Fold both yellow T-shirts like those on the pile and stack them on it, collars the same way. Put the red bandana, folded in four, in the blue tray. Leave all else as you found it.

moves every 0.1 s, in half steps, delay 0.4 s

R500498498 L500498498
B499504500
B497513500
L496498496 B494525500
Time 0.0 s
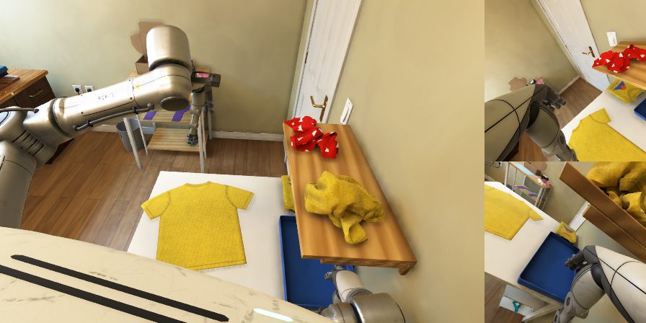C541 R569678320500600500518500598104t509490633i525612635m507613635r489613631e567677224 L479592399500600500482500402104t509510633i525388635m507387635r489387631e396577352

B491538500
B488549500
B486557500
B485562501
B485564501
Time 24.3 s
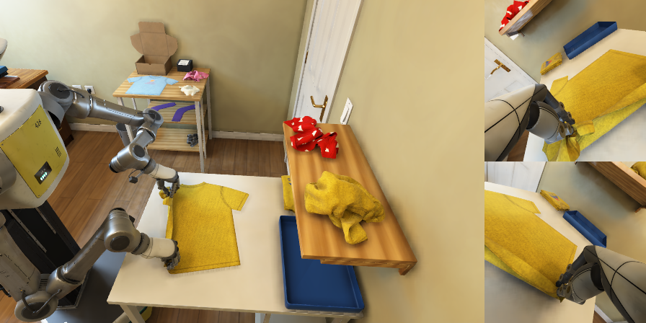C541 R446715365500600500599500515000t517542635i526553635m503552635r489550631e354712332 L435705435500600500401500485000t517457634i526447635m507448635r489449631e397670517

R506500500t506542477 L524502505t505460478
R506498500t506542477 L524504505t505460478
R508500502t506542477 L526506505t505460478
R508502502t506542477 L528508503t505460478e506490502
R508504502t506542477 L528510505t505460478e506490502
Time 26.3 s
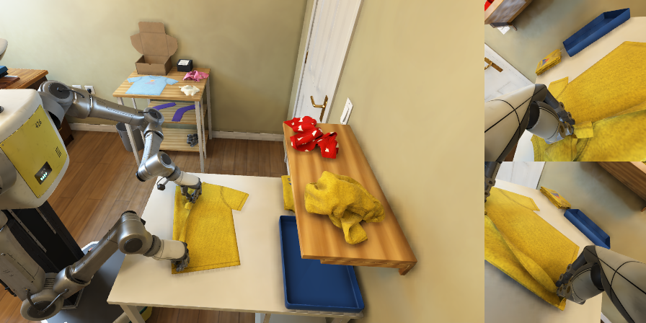C541 R453720366500600500599500516000t517542635i526553635m503552635r489550631e358711333 L457718438500600500401500485000t517457634i526447635m507448635r489449631e398669517

Rt506542477 Lt505460478
Rt506542477 Lt505460478
Rt506542477 Lt505460478
Rt506542477 Lt505460478
Rt506542477 Lt505460478
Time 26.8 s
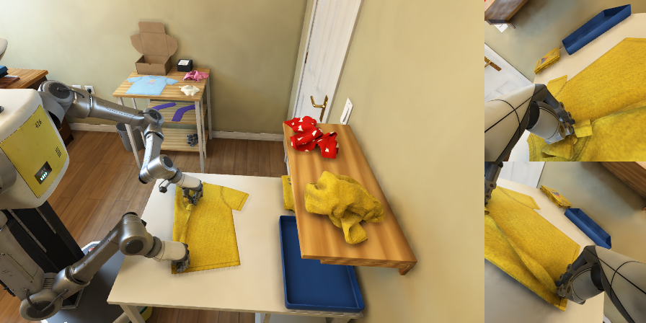C541 R454722366500600500599500516000t517542635i526553635m503552635r489550631e357711333 L457721438500600500401500485000t517457634i526447635m507448635r489449631e398669517

Rt506542477 Lt505460478
Rt506542477 Lt505460478
Rt506542477 Lt505460478
Rt506542477 Lt505460478
Rt506542477 Lt505460478
Rt506542477 Lt505460478
Rt506542477 Lt505460478
Rt506542477 Lt505460478
Rt506542477 Lt505460478
Rt506542477 Lt505460478
Rt506542477 Lt505460478
Rt506542477 Lt505460478
Rt506542477 Lt505460478
Rt506542477 Lt505460478
Rt506542477 Lt505460478
Rt506542477 Lt505460478
Rt506542477 Lt505460478
Rt506542477 Lt505460478
Rt506542477 Lt505460478
Rt506542477 Lt505460478
Rt506542477 Lt505460478
Rt506542477 Lt505460478
Rt506542477 Lt505460478
Rt506542477 Lt505460478
Rt506542477 Lt505460478
Rt506542477 Lt505460478
Rt506542477 Lt505460478
Rt506542477 Lt505460478
Rt506542477 Lt505460478
Rt506542477 Lt505460478
Rt506542477 Lt505460478
Rt506542477 Lt505460478
Rt506542477 Lt505460478
Rt505536481i494481490m502492494r500504500 Lt504465482i493519490m499508494r500497500
R500498500t501515493i498498498m503506500r500511501 L500500500t501486493i498499499m500495498r500492500
R502498500t498491499i500515500m502515500r500520501 L502498500t498509499i499484500m500482500r500480501
R504498500t497483500i499519500m501516501r500522502 Lt497518501i500482501r500479500
R504496500t497479501i499519499m502518500r500512499 L502496500t496522502i499481499m500481501
R504496500t498489501i499510500m501510500r500506499 L504496500t498512501i499490499m500491500
R504496502i500503500m501504500r500502499 L506496500t500503500i499497499
R506496502t500501500i500499500 L506496500
R506496502 L506496502
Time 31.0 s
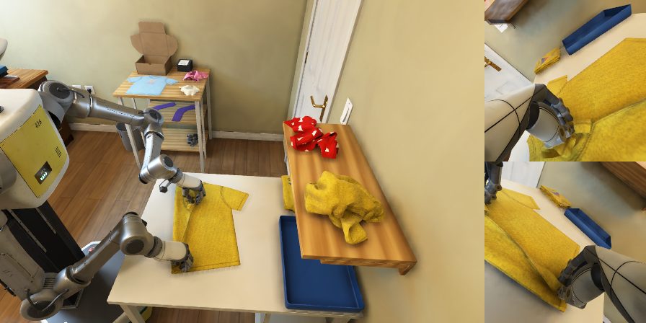C541 R454722366500600500599500516013t516537634i525566636m505566635r489569632e358711333 L458721438500600500401500485013t516463633i526434636m507434635r489431632e398669517

R508496500 L508496502
R508494502 L510496502
R510494502 L510494500
R510494502 L510494500
R510494500 L510494502
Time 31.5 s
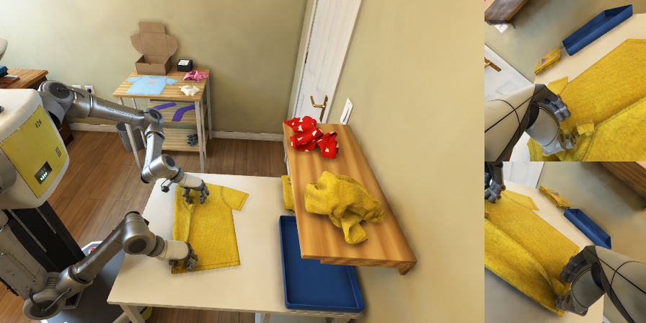C541 R456721367500600500599500516033t515526634i525575635m506575636r489575631e360711334 L460720439500600500401500485033t515474634i525425635m507425635r489425631e398668516

R510494502 L512494503
R512494503 L514492503
R514494503 L516492503
R514494501 L518492503
R514492503 L520492503
